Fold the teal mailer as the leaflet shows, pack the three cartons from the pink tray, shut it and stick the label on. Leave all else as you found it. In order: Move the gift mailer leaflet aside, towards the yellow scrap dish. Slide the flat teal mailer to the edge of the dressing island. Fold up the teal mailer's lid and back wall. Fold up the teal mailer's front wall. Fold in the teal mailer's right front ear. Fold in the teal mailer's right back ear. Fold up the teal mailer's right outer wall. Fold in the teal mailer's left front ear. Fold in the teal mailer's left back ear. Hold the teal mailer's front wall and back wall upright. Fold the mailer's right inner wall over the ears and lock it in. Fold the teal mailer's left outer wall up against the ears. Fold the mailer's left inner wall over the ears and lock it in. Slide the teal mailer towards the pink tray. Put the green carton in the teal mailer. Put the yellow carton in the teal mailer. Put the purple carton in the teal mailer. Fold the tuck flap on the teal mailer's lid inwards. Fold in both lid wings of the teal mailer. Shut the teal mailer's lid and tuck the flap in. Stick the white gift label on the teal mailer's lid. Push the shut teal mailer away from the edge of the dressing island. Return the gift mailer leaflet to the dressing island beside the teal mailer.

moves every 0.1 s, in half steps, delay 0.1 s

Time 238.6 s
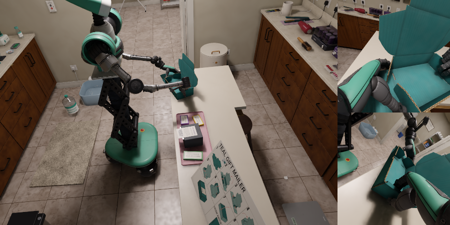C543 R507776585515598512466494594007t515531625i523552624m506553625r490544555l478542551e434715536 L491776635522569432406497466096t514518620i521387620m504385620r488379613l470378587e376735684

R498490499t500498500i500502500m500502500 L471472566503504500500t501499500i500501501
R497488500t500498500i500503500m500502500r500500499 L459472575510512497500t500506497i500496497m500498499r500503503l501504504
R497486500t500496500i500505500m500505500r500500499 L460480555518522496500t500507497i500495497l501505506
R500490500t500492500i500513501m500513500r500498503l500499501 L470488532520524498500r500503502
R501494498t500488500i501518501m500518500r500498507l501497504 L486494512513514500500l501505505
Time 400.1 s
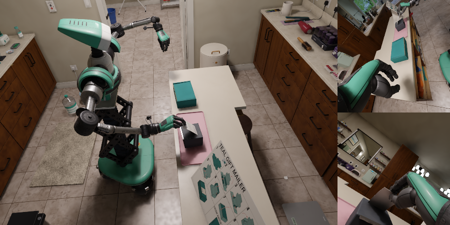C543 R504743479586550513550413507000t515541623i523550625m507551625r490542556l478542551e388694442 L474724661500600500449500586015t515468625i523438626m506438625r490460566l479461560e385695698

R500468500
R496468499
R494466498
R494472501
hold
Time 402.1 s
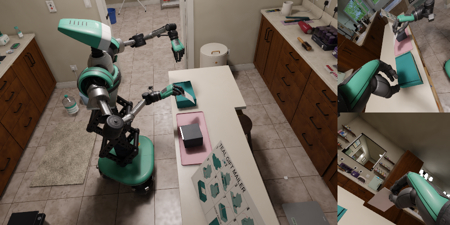C543 R505732543586550511550413507000t515541623i523550625m507551625r490542556l478542551e419717455 L503721609499600501464499593015t515468625i523438626m506438625r490460566l479461560e431708673

R499500616e577552583 L550496410498508499500
R499500616e573544592 L550494410500508497500
R500502617500502500500e565542599 L550494410500508497500
R501510610e553540602 L546496414498508499500
R501538587e532538583 L530498445
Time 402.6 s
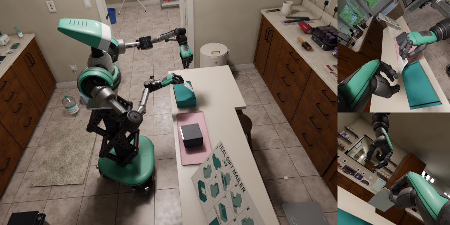C543 R505733570586550510550413506000t515541623i523550625m507551625r490542556l478542551e437729479 L514720588499600500471499596015t515468625i523438626m506438625r490460566l479461560e445704652

R500564558e511536557
R498552529
R497520510
hold
hold
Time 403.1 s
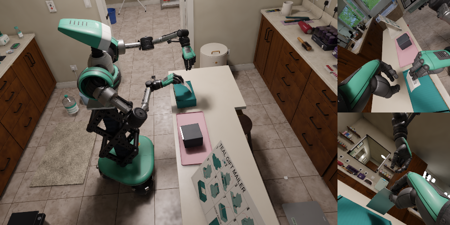C543 R505743578586550510550413506000t515541623i523550625m507551625r490542556l478542551e438734487 L516720586500600500471500596015t515468625i523438626m506438625r490460566l479461560e446703650

R500498500
hold
R502508501
R508526499 L500498500
R502538497 L501516496
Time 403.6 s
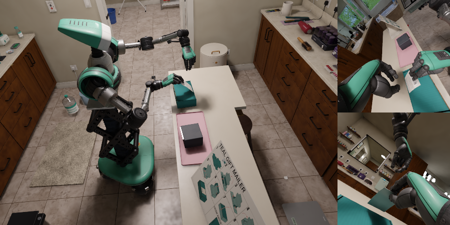C543 R506746578586550510550413506000t515541623i523550625m507551625r490542556l478542551e438735487 L516720586500600500471500596015t515468625i523438626m506438625r490460566l479461560e446703650

R487538497 L504546488
R475538496 L505572484
R475538496e490510497 L505580481
R480538497 L505580481
R483536499 L504580482
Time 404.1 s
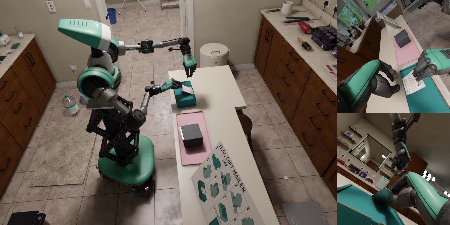C543 R501755577586550510550413506000t515541623i523550625m507551625r490542556l478542551e435738487 L517736582500600500471500596015t515468625i523438626m506438625r490460566l479461560e445711648

R487532500 L502580484e494528495
R493526499 L501578488
R496518499 L502580494501500498500
L500582497
L500564500
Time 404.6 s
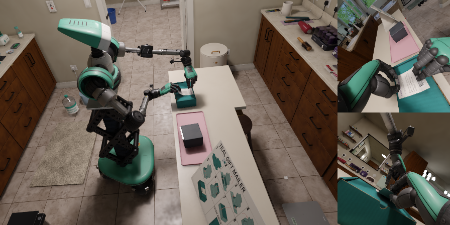C543 R499761577586550510550413506000t515541623i523550625m507551625r490542556l478542551e433740488 L517757579500600500471500596015t515468625i523438626m506438625r490460566l479461560e443719647

L499530502
L500506500
hold
hold
hold
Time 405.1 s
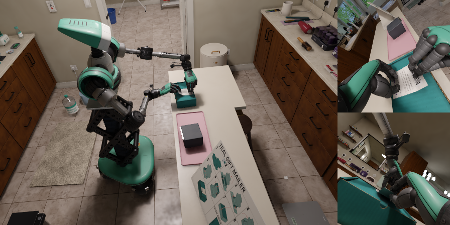C543 R499761577586550510550413506000t515541623i523550625m507551625r490542556l478542551e433740488 L517762579500600500471500596015t515468625i523438626m506438625r490460566l479461560e443721646

hold
hold
L500498500
hold
L500498500
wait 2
L500504500
L500510500
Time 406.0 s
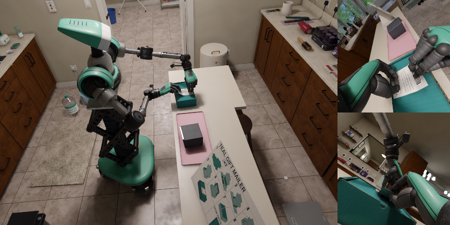C543 R499761577586550510550413506000t515541623i523550625m507551625r490542556l478542551e433740488 L518762579500600500471500596015t515468625i523438626m506438625r490460566l479461560e443721646

L500516500
L499516502
L499518502t499500500
L499520502m500499500
Rm499492496r500501500 L499520502t499501499
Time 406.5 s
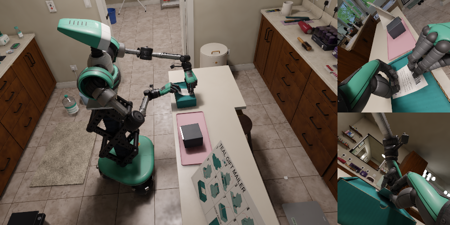C543 R499761577586550510549413506000t515541623i523551625m507551625r490542556l478542551e433740488 L518763579501600500471500596015t515468625i523438626m506438625r490460566l479461560e442721646

L499522502
Li501500499
Li501500500
hold
Lt500494499i499503500m500502500r500500499l500500499
Rt501513495i498491496m499493497 Lt501487496i499506498m500506498r500500497l501500497
R500498500t500504499i499497499m500498499 L500522503t502482494i499508497m500508497
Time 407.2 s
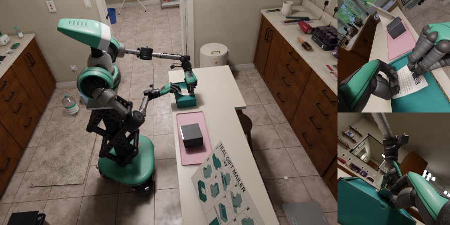C543 R499761577586550510549413506000t515541623i523551625m507551625r490543556l478542551e433740488 L518763579501600500471501596014t515469624i524439625m506439625r490460565l478461559e442721646

R500496500t500499500i500501500m500501500 L499524504t501487496i499507498m500505498r500500497
R500494500t500499500i500501500 Lt499510504i500496502m500494503r500500502l500500502
R502492501t500498500i500502500m500502500 L498522509i501493503m500492503r500500502l500500502
Rt499498500i500503500m500503500 L498524509i501492503
Rt499494500i500507500m500508500r500499501l500499501 Lt499509502i501492502m500494502r500500501l500500501
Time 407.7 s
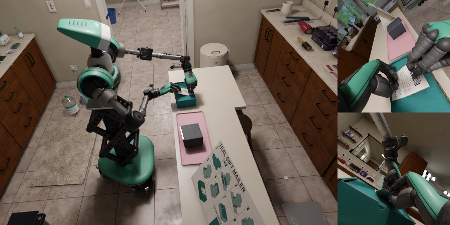C543 R499759577586550510549413506000t515538624i523553625m507553625r490543556l478542551e433740487 L518763579501600499471501596004t516461622i523442624m506442624r490460565l479461559e442722646

Rt500489500i500512500m500511500r500500503 Lt499510502i501492502m500495502r500500501
R503502500t500488500i500510500r500499504l501498505 Lt499512503i501492503m501495503
Rt500490500r500497504l501499504 Lt499512503i502491503m501494503
R503500500t500493500r500498506l501498504 Lt499513503
R504498501l500499505 Lt498513503i502490503m500494503
